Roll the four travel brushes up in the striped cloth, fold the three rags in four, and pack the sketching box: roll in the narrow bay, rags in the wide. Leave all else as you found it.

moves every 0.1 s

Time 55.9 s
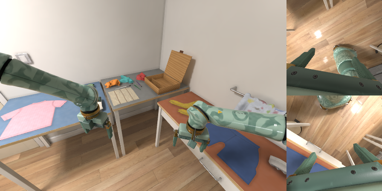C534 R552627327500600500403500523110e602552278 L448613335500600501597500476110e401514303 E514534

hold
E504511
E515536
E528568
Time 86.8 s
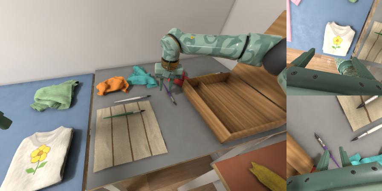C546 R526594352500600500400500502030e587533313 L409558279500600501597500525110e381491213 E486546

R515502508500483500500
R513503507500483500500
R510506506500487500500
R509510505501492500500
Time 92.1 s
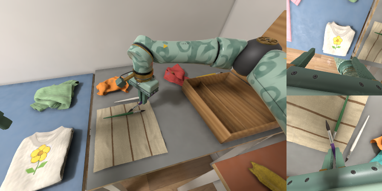C546 R498593330500600500431500572009e570536318 L409558279500600501597500525110e381491213 E486546

R474504484500517500500
R474504485500517501500
R475505486500517501500e477512501
R478506487500517500500e479513500
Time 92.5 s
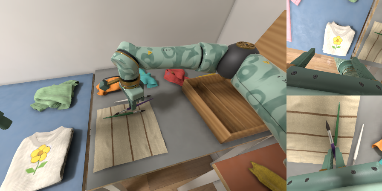C546 R487595324500600500450500587009e560540318 L409558279500600501597500525110e381491213 E486546

R481505489500517500500
R485505492500517501500
R489506494500516501500
R493506496500510500500
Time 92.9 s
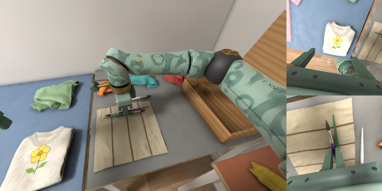C546 R480598320500600499473500596009e554544318 L409558279500600501597500525110e381491213 E486546

R496506498
R497507499
R498508499
R499508499
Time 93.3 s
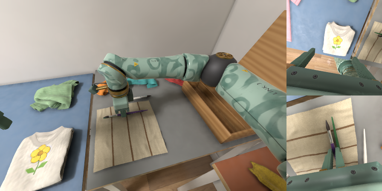C546 R479601320500600499476501597009e552546318 L409558279500600501597500525110e381491213 E486546

R499507499
R499504499
hold
R501500500501501500500
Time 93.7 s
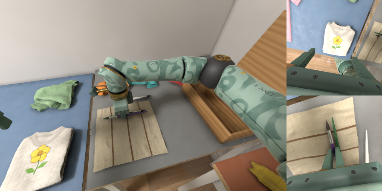C546 R478603319500600499476500597009e551547318 L409558279500600501597500525110e381491213 E486546

hold
R500499499500500500500
R500499499500500500508
R500499500500500500500
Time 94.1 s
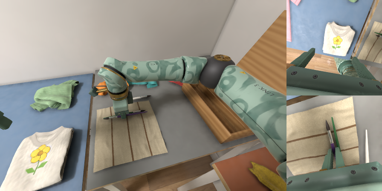C546 R479603319500600500477500597017e551547318 L409558279500600501597500525110e381491213 E486546

hold
hold
R500499499
R501495500
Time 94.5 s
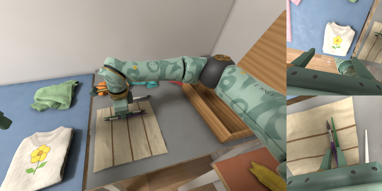C546 R479603319500600500477500597017e551547318 L409558279500600501597500525110e381491213 E486546

R501490500500500500503
R501487501
R501488500
R501493500
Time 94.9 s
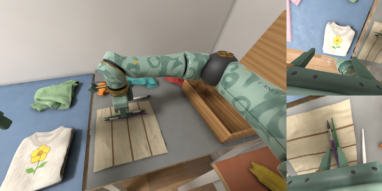C546 R479599320500600500477500597020e552544318 L409558279500600501597500525110e381491213 E486546

R501497500
hold
hold
R508500521
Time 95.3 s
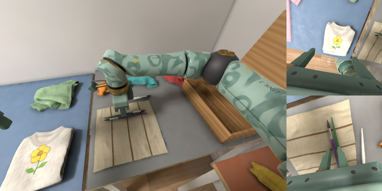C546 R479598320500600500476500597020e552544318 L409558279500600501597500525110e381491213 E486546

R516500541500500500503
R519500548
R517500542
R513499533
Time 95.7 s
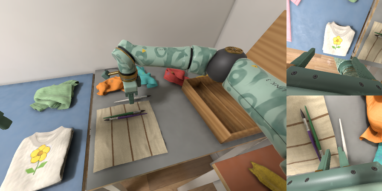C546 R486598339500600499477501597023e556542318 L409558279500600501597500525110e381491213 E486546

R510499525
R507502518
R504506511
R502509506
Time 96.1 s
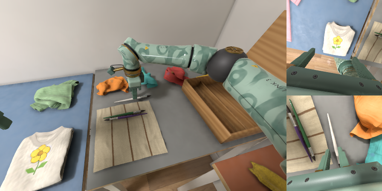C546 R489600346500600499477500597023e556542318 L409558279500600501597500525110e381491213 E486546

R501510504
R501510502
R500509500
R500509500
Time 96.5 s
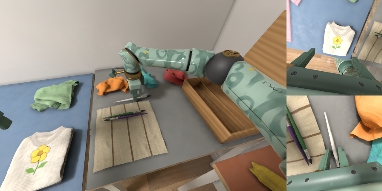C546 R489604347500600500477500597023e556544318 L409558279500600501597500525110e381491213 E486546

R500508500
hold
hold
hold
R501500499500500500496
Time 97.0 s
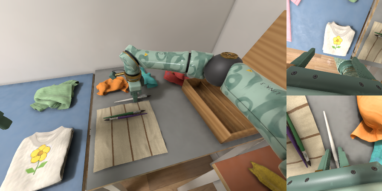C546 R489606347500600500477500597023e556546318 L409558279500600501597500525110e381491213 E486546

hold
R500500499500500500496
R500499500500500500496
R500499500500500500496
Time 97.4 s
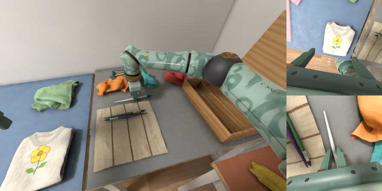C546 R489606347500600500477500597015e556546318 L409558279500600501597500525110e381491213 E486546

R500499500500500500496
R500499499500500500496
R500499499500500500497
hold
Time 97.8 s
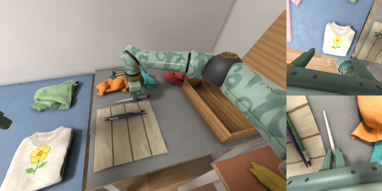C546 R489606347500600499477500597010e556546318 L409558279500600501597500525110e381491213 E486546

hold
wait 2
R500490499
R500481498e503493500
R500479496
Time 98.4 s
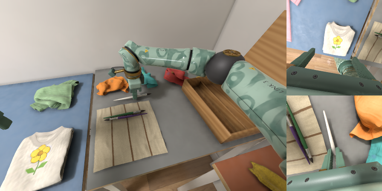C546 R489601346500600500477500597010e556544318 L409558279500600501597500525110e381491213 E486546

R499485493
R498491486
R496495479
R495497469
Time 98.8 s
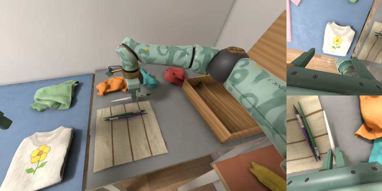C546 R488598340500600500477500597010e557542318 L409558279500600501597500525110e381491213 E486546

R494498461
R493499457
R493499459
R493499467
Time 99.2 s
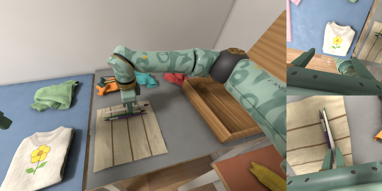C546 R485598323500600500477500597010e558543318 L409558279500600501597500525110e381491213 E486546

R495500475
R496501485
R497503493
R498506497
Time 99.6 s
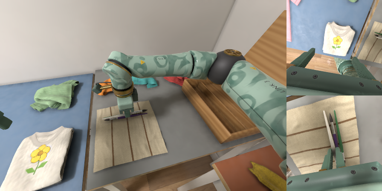C546 R483599318500600500477500597010e556544318 L409558279500600501597500525110e381491213 E486546

R498509498
R499510499
R499510499
R500507499
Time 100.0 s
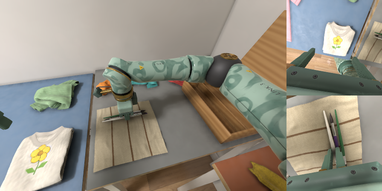C546 R483603317500600500477501597010e555546318 L409558279500600501597500525110e381491213 E486546

hold
hold
hold
R500499500500500500507
hold
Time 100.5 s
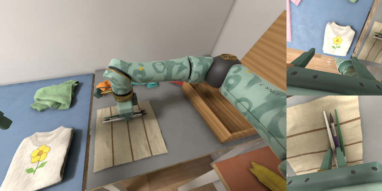C546 R483603317500600500477501597017e555547318 L409558279500600501597500525110e381491213 E486546

hold
hold
R501496500
R501491500
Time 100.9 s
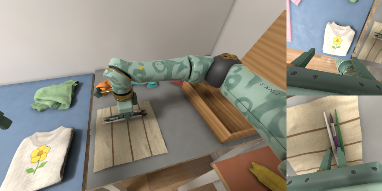C546 R483602317500600500477501597017e555547318 L409558279500600501597500525110e381491213 E486546

R501487501500500500503
R501485501
R501488501
hold
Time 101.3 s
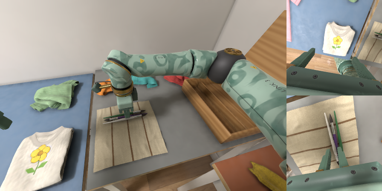C546 R483597318500600500477500597020e556543318 L409558279500600501597500525110e381491213 E486546

hold
R500499500
hold
R500499499
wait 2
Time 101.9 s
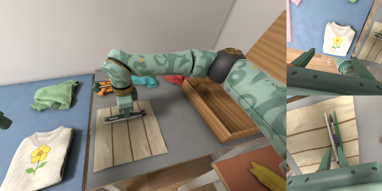C546 R483597318500600499477501597020e556543318 L409558279500600501597500525110e381491213 E486546

hold
R500499500e501504501 L500499499
R500498500e501506502 L500498499
Re501506504 Le501507498
R501498500501500500500e501506506 Le502510498
